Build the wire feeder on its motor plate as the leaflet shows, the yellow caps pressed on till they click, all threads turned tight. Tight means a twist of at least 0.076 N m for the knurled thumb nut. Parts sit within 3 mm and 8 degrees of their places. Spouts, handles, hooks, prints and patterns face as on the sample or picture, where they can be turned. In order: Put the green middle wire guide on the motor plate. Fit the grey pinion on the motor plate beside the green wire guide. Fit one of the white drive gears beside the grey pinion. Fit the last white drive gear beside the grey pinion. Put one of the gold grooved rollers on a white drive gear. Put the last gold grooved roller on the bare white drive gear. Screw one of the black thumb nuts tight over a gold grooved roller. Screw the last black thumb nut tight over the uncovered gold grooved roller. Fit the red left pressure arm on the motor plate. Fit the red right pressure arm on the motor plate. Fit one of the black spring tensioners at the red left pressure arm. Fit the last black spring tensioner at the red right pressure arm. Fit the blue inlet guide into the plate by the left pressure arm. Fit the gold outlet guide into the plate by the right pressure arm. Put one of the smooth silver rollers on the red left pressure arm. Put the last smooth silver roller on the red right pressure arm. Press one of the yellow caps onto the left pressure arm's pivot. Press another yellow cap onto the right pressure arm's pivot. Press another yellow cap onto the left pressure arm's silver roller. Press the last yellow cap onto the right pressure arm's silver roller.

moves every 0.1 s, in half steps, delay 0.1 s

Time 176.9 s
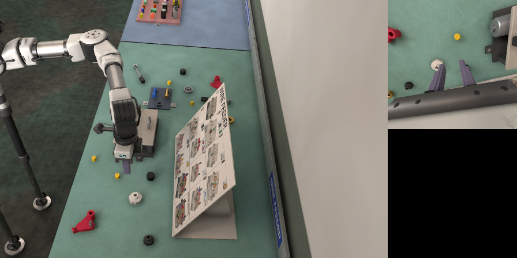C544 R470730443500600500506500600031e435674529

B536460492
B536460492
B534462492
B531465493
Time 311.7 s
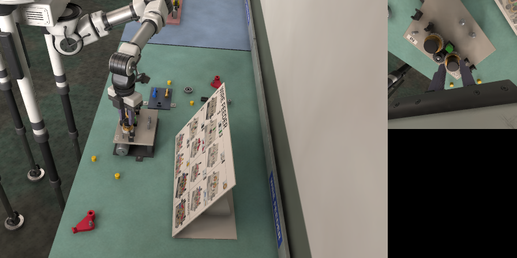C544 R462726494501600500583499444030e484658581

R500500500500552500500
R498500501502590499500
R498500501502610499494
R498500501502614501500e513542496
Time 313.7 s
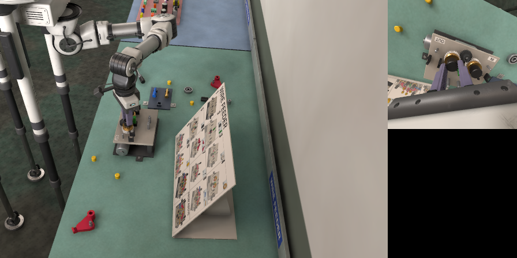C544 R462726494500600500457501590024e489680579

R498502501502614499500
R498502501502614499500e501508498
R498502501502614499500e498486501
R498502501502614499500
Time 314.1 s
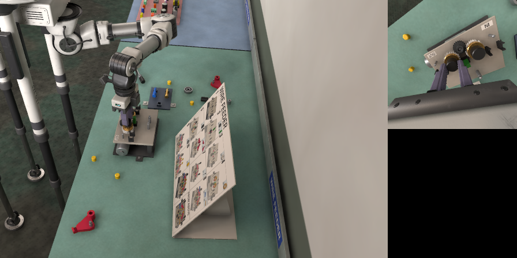C544 R462726494501600499538501592024e489680579

R498502501502614499500
R498502501502614499500
R498502501502612499500
R498502501503606497500
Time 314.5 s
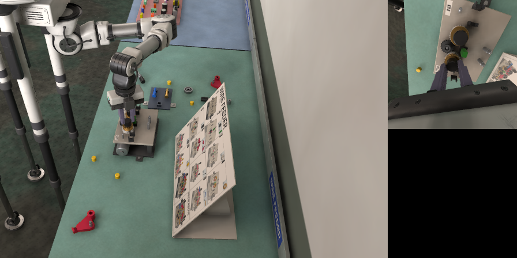C544 R462726494500600499594500534024e489682579

R498502501501568498500
hold
hold
hold
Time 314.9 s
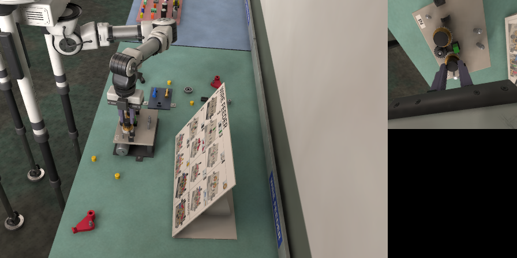C544 R462726494500600499599500484024e490684578

R500500500500500500500
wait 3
R498500501500494500510
R498502501499484498506
R498502501499448498500
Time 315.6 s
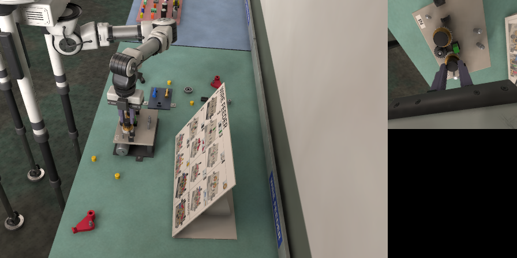C544 R462726494500600500599500485024e490684578

R500500500500410500500
R500500500500390500500
R500500500500388500500
R500500500498388501500
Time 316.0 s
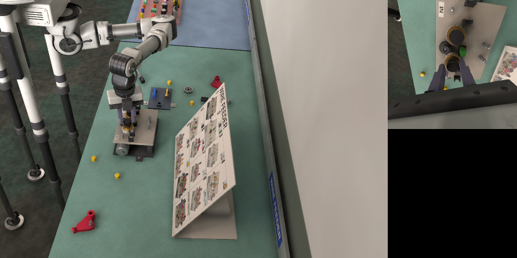C544 R462726494501600500592499540030e489680579

R500500500498386501500
R500500500498386501500
R500498500500386500500
R500500500500386500500
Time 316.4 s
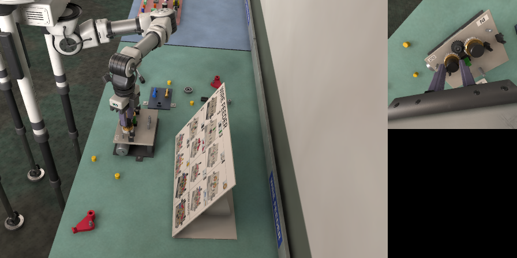C544 R462726494501600500533500595030e488675580

R500500500498388501500e494478502
R500500500498388499500
R500500500498386501500
R500500500498386501500
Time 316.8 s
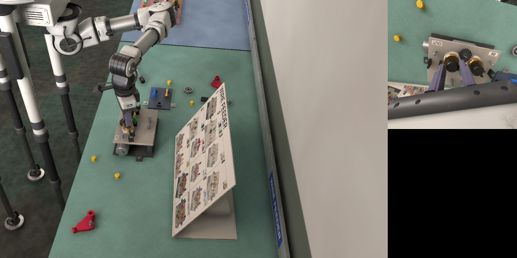C544 R462726494501600500453500588030e487669581

R500500500498386501500
R500498500500388500500
R500498500500388500500
R500500500498386501500e498496501
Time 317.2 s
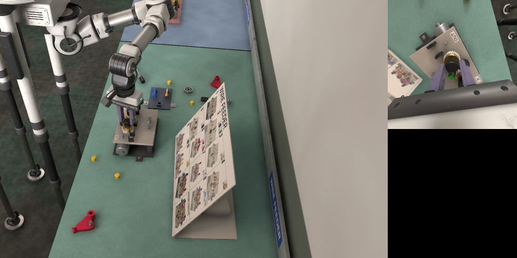C544 R462726494501600500403501524030e485661581

R500500500498386499500e501504504
R502500499498386499500e498496501
R500500500500388500500e502504499
R500500500498388501500
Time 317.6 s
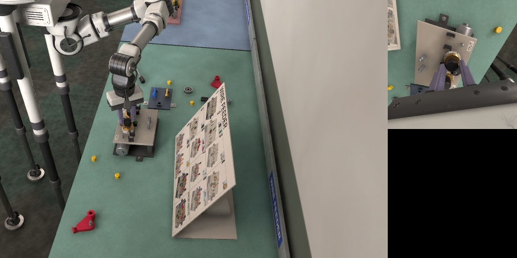C544 R462726494501600500417501445030e484659581

R500502500498386501500e500500500
R500500500500386500500e502504499
R500500500500386500500e501502496
R500500500498386501500e502508499
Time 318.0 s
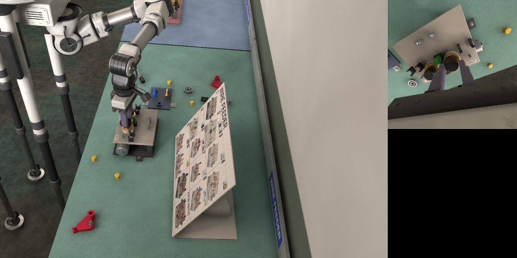C544 R462726494501600500495500400030e484660581

R500500500498388501500
R500500500498388501500e492478500
R500500500500394500500
R500500500500432500500
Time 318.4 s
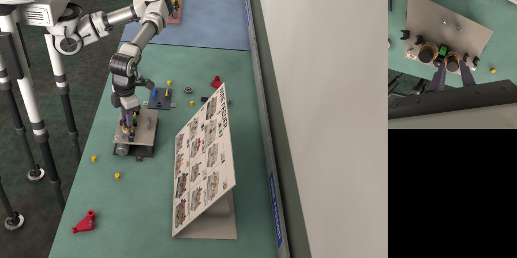C544 R462726494500600500562499422030e484658581

R500500500500474500500
hold
hold
R500500500500506500490
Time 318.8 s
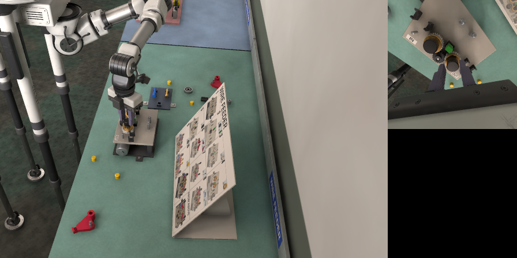C544 R462726494501600500583499444030e483655581

R500500500500516500500
R500500500500552500500
R500500500502590499500
R500500500502610499500e515542500
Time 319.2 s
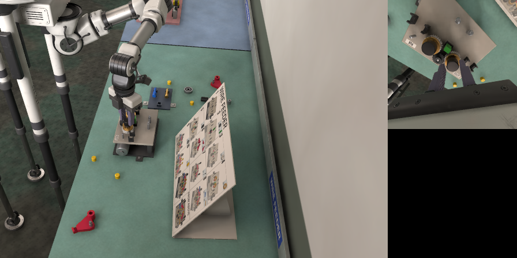C544 R462726494501600500572499431027e483656581

R498500501502614499500
R498500501502614501500
R498500501502612501494
R498500501502612499500
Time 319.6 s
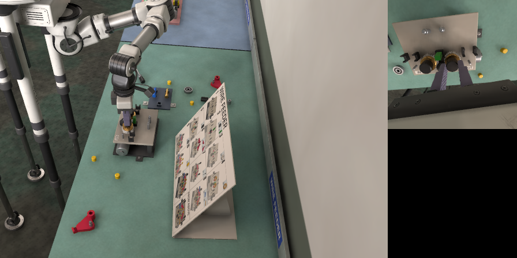C544 R462726494501600500499500400025e486664581

R498500501502614499500e510536499
R498500501502614501500
R498500501502614501500
R498502501502614499500
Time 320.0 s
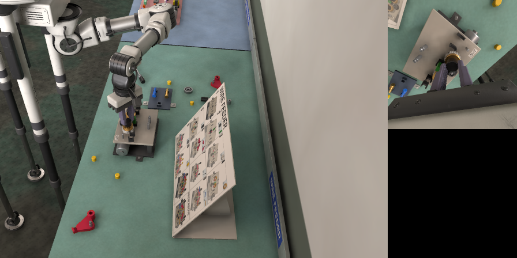C544 R462726494501600499426500433024e488672581

R498502501502614499500
R498502501504612499500e506526492
R498502501504612499500
R498502501502614499500
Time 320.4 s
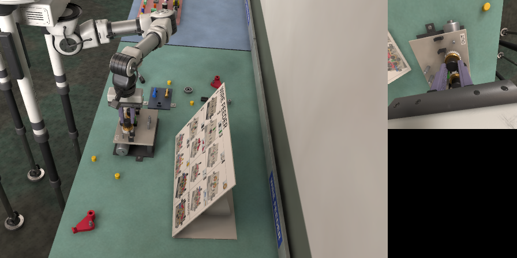C544 R462726494500600500402500519024e489679579

R498502501502610499500e502506499
R498502501501584498500e498482501
R498502501500554500500
R498502501500540500500
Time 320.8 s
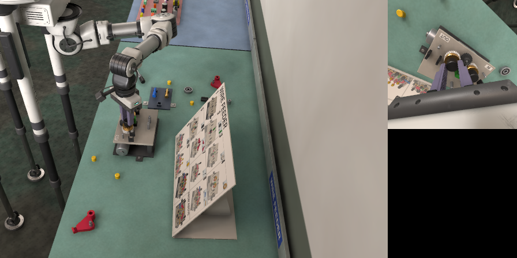C544 R462726494501600500433500574024e489679579

R498502501500538500500
R496502501500538500500
R496502501500542500500
R496502501500568500500
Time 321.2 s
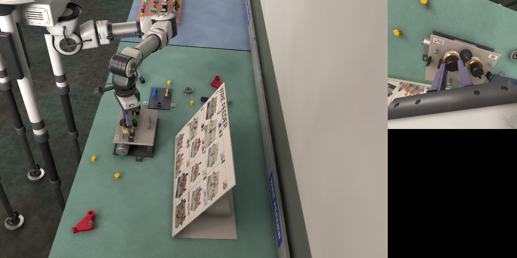C544 R462726494501600500457500590024e489679579

R498502501502596499500e500496500
R498502501502610499500e499486502
R496502501502612499500
R496502501502614501500
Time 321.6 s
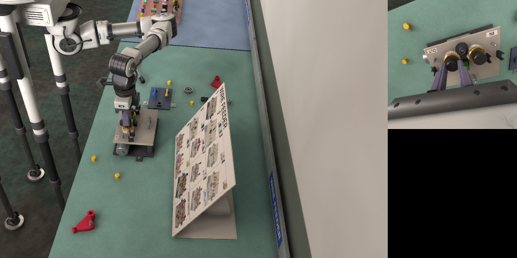C544 R462726494501600499518500598024e489679579

R496502501502614501500e500498500
R496502501502614501500e498484501
R496502501504614499500
R499502502504612499500
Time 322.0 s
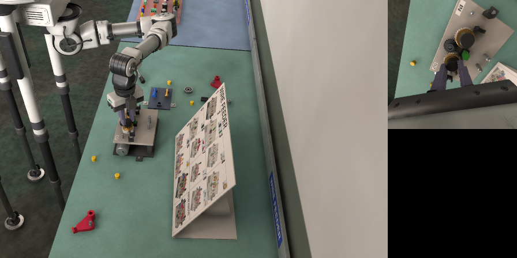C544 R462726494501600499590500544024e489680580

R499502502504606499500
R498502501502568499500
R498502501502526499500
hold
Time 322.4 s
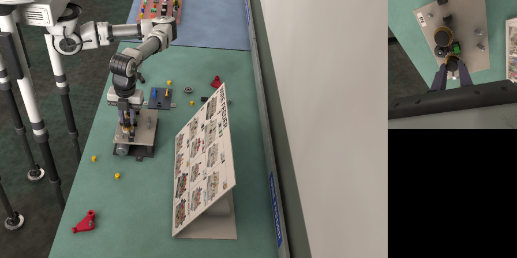C544 R462726494500600499599500486024e489683579

hold
R500500500500500500500
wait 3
R498500501500494500510
R498502501501482498506
